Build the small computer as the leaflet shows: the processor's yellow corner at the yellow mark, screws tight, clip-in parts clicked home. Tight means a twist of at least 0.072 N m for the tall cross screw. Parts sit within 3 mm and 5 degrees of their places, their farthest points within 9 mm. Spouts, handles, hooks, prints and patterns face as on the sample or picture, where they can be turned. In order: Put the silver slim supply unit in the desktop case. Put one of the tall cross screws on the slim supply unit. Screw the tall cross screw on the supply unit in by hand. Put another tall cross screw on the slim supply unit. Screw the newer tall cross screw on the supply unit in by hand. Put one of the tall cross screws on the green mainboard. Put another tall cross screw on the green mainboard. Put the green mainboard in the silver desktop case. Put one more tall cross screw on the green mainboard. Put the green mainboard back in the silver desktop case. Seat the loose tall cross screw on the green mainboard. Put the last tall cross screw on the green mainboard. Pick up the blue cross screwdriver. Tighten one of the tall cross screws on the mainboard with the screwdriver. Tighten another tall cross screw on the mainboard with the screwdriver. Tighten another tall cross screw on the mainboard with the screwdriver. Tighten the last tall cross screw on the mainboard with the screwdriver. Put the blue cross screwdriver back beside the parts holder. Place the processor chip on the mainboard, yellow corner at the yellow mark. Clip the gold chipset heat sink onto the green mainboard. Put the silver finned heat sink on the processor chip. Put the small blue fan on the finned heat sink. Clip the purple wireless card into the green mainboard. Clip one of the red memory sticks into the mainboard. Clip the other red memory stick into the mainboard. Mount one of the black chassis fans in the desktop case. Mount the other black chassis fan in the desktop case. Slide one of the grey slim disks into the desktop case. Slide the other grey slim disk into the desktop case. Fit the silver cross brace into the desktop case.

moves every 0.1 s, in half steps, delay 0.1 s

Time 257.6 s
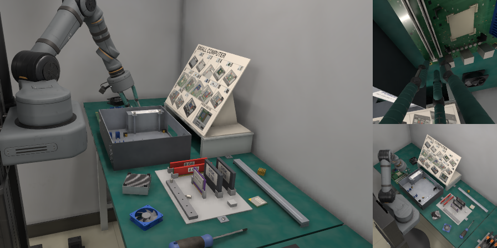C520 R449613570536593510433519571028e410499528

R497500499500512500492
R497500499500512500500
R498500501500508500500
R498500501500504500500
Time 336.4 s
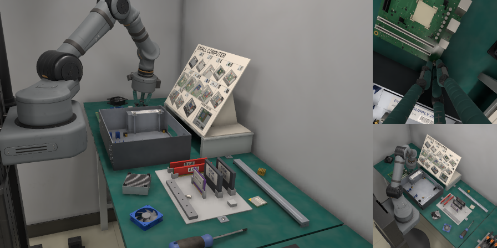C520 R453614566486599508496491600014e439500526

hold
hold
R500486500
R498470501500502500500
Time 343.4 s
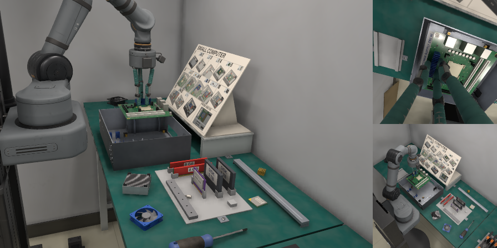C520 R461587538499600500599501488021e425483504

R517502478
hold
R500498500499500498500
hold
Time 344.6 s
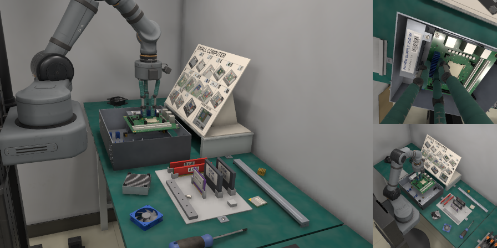C520 R466596532500600500599500488021e431486504

R501536502
R501532502502500499500
R503526501
R504522499502500499500
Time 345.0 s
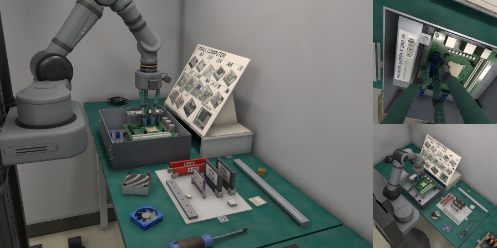C520 R467605532499600501599501487021e434489507

R504518499
R501516497500500500500
R500508500500500500500
hold
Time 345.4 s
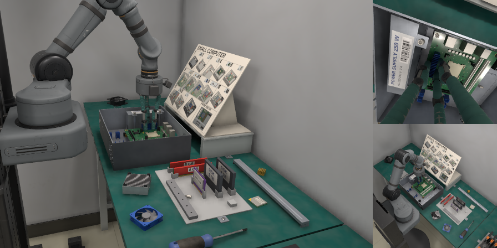C520 R467610532499600502599501487021e437491508

hold
R500500500
hold
R501502502
R501502502
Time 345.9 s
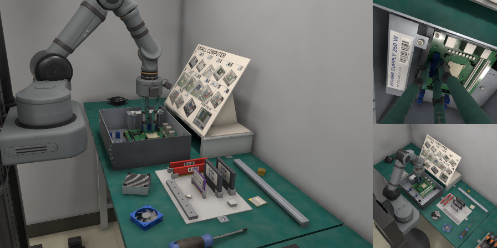C520 R467610532499600502599501487021e438492508

hold
hold
hold
R497498499
R497500499
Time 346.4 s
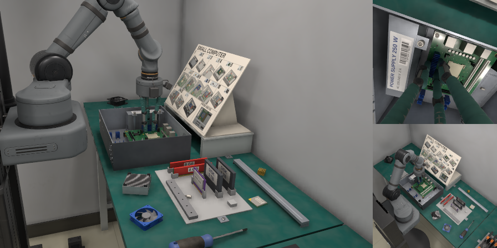C520 R467611533499600502599501487021e438492509

hold
hold
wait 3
R502500499
hold
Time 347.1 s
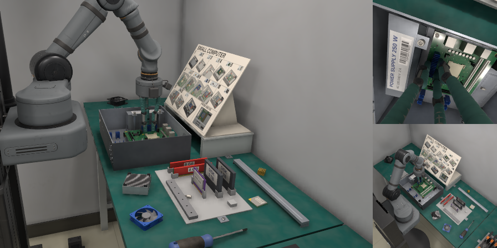C520 R467611533499600502599501487021e438492509

R500500500
R500500500
R499500498
R499500498
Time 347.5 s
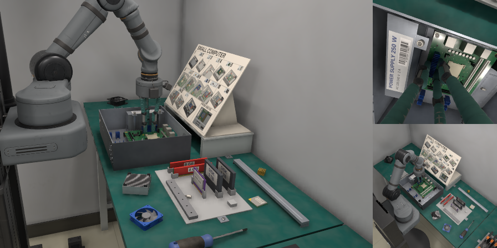C520 R467612533499600502599501487021e438492509

hold
R500500500
hold
hold
hold
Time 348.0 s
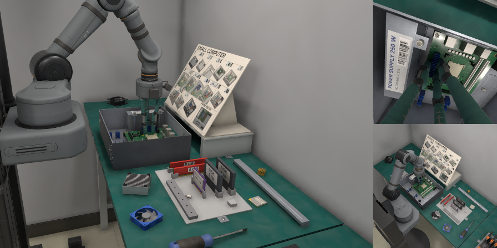C520 R467612532499600502599501487021e438493509

hold
R500500500497500499500
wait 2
R500500500497500499500
hold
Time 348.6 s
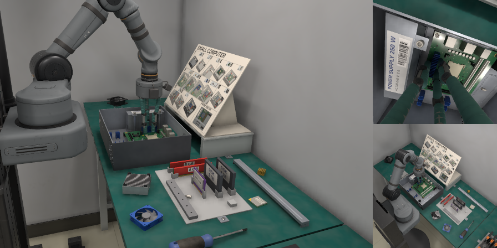C520 R467612532499600501599501487021e438493509

R500500500
R500500500497500499500
R500500500
hold
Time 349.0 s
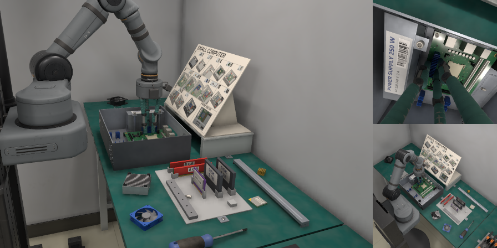C520 R467613533499600500599501487022e438493510

hold
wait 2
R500500500
R500502500
R500502500
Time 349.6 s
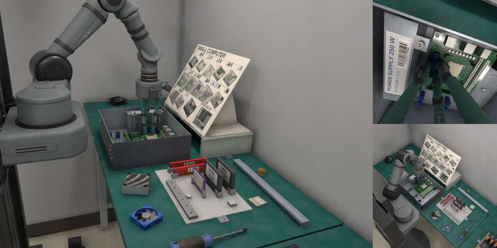C520 R467613533500600500599500487022e438494510

R500502500
hold
hold
R500502500501500502510
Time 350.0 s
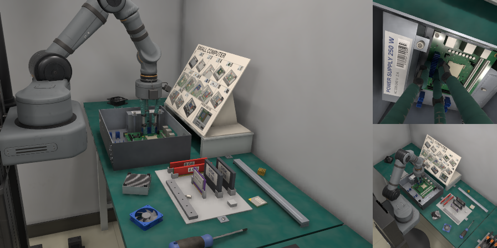C520 R467613533500600499599500487021e438494511

R500502500501500502508
hold
hold
hold
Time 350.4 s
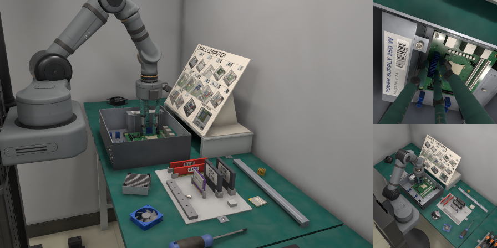C520 R467614533500600500599500487030e439494511

hold
R500484500
R500470500
R497466499500496500500
R498470501501490502489
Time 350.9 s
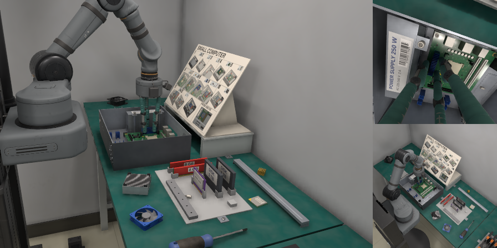C520 R467610533500600500599500487030e437492509

R501472502503478501500
R501472502503466501500e487490488
R498464501503452501500
R495458504502440499500
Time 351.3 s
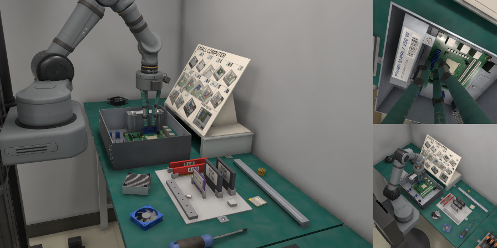C520 R467604533499600501600501502019e435489507

R496456506504432499500
R495460509504428500500
R491464510504426500500
R490468513504426499500
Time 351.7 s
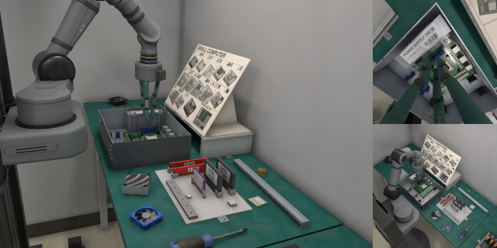C520 R466595534498600503587500549019e431485504

R486472514506428498500
R485476517506428498500
R486480519506428498500
R484484519505428496500
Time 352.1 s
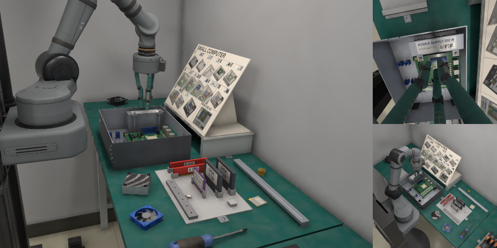C520 R463589537498600506550496587019e428482502

R482486520505428496500
R480486521505428496500
R484488519505434496500
R485490517506442498500
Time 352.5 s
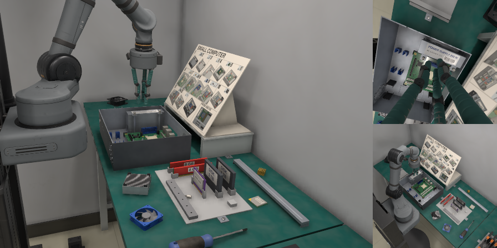C520 R460585541497600507498493600019e426480502

R487492512504458499500
R492494507504472499500
R498496505502486499500
hold
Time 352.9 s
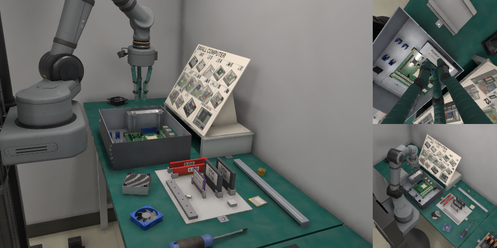C520 R457584544496599509466490593019e425480501

hold
R500502500500500500500
hold
hold
B500494500
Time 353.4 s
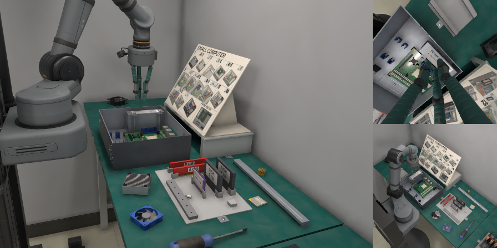C520 R457584544496599509464490593019e425480501

B500483500
B500470500
B500458500
B500449500
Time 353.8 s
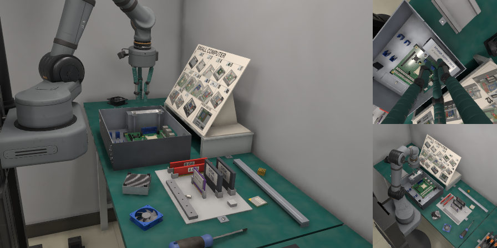C520 R459584538496600509464490593019e428480495

B500442500
B500437500
B500435500
B500435500
